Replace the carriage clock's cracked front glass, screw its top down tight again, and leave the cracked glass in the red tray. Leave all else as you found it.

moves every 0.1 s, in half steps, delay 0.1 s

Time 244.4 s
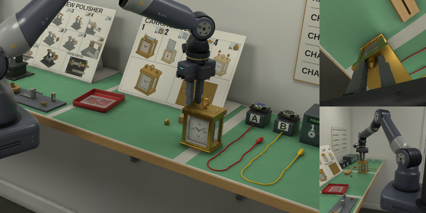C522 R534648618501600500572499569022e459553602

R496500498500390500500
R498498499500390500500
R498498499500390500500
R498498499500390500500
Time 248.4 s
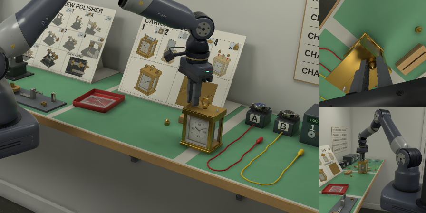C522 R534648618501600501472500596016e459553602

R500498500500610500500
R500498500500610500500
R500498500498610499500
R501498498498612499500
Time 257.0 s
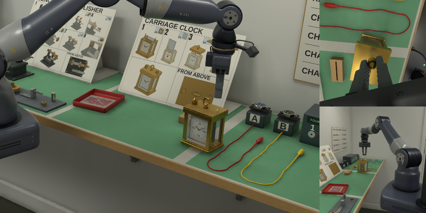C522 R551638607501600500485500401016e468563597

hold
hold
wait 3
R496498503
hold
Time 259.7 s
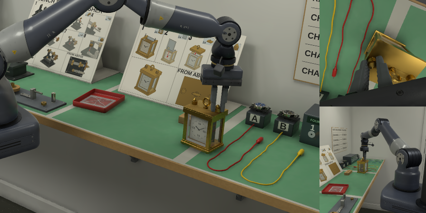C522 R551648607501600500400501504016e470566597

R497500501500610500500
R496500503500612500500
R496500503500608500500
R496500503500610500500
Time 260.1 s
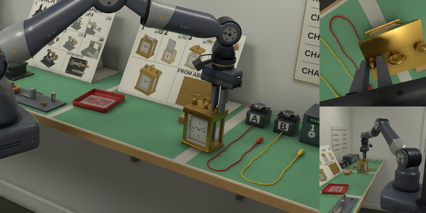C522 R551648607501600500435501576016e470566597

R498500504500610500500
R498500504500610500500
R498500504500608500500
R498500504501610498500
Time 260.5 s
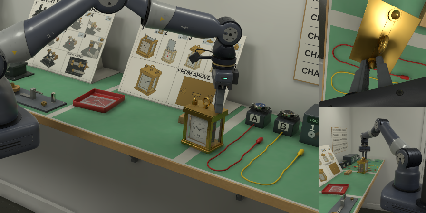C522 R552648607501600500512500599016e470567597

R496500503501610498500
R496500503501610498500
R498500504500612500500
R498500504502610501500
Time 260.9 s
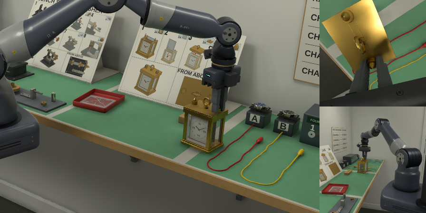C522 R552648606501600500581499558016e470566597

R498500504501608498500
R498500504501610498500
R498500504501610498500
R498500504501610498500
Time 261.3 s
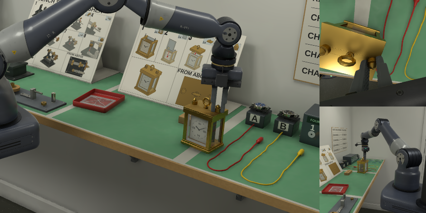C522 R551648606501600500598499480016e470566597

R498500504501608498500
R499500502501610498500
R499500502501602498510
R499500502501564498506
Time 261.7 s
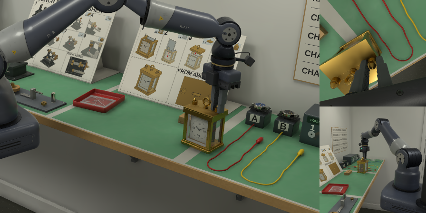C522 R551648606501600500552500414016e470566597

R497500501500522500500
hold
R498498499500492500500
R498498499500454500500
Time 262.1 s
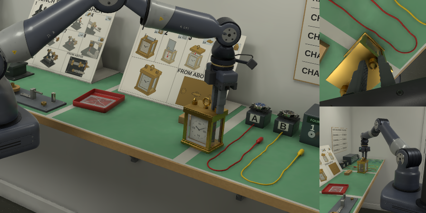C522 R551649607501600500536500407022e470566597

R498498499500412500500
R500498500500392500500
R500496500500388500500
R497498501500390500500
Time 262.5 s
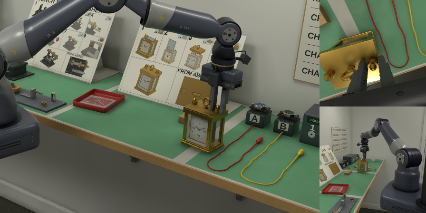C522 R551649607501600500585499447022e470566597

R497498501500392500500
R498498499502390501500
R498496499502390501500
R498498499500390500500
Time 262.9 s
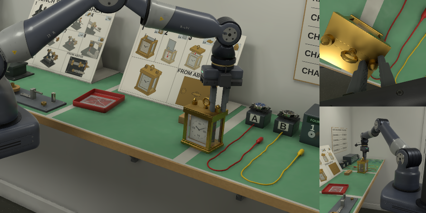C522 R551649607501600500597499526022e470567597

R497498501500388500500
R497498501500390500500
R497496501500390500500
R497496501500392500500
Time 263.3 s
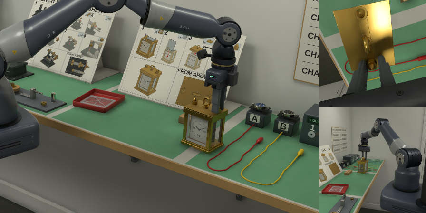C522 R551648607501600500546499589022e470566597

R496498498500390500500
R498498499500388500500
R498498499500390500500
R496498500500392500500
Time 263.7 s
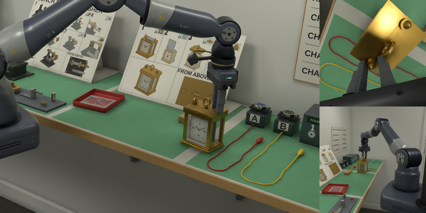C522 R551648607501600500455500589022e470566597

R496496498500390500500
R498496499500390500500
R498498499500398500478
R496498498500436500500
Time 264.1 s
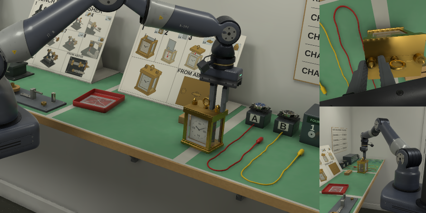C522 R551648607501600500405501530019e470566597

R496498498500476500500
R496498500
R496498500499508502500
R496498500499548502500
